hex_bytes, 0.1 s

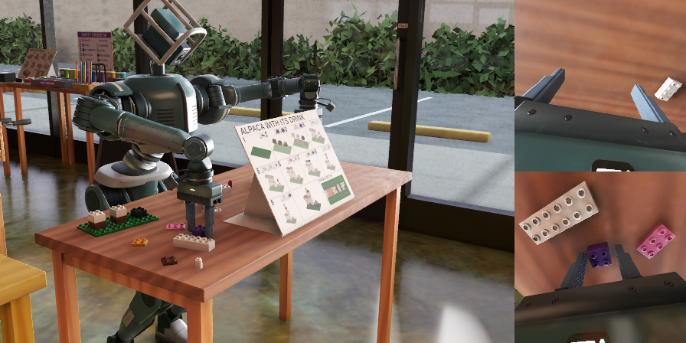R -140 484 1340, 0 100 -1, -81 1 58, 47. L 183 387 1993, 0 100 0, -64 0 -77, 110. Base. Camera 503, 0 24 97, 100 -1 0

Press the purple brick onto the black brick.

800800800800800800EEA800800800800800800000800800800
